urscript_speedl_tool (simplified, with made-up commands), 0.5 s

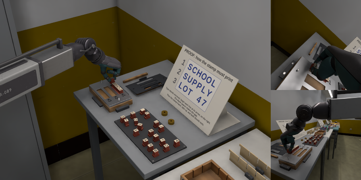R -139 897 1420, 0 100 0, 85 0 52, 0, tips 15 37 121, 16 63 122, 7 32 70, -8 29 64, -17 31 57. Base. Camera 963, -2 56 83, 100 4 0

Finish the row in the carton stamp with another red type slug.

speedl(in_tool([-0.013, -0.008, 0.020, -0.41, 0.01, 0.07]), a=5)
rq_move(255)
set_thumb([0.000, 0.000, 0.000])
set_index([0.000, 0.000, 0.000])
set_middle([0.000, 0.000, 0.000])
set_ring([0.000, 0.000, 0.000])
set_little([0.000, 0.000, 0.000])
set_base([0.000, 0.000, 0.000])
